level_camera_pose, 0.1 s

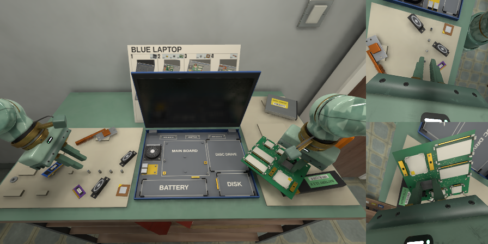R 310 433 230, 0 100 1, -68 -1 73, 25. L -306 427 235, 41 91 0, 1 0 -100, 16. Base. Head -1 47. Camera 508, 0 73 68, 100 0 0
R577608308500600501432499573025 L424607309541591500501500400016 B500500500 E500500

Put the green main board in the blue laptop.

R565608307499600501465499594000 E499500
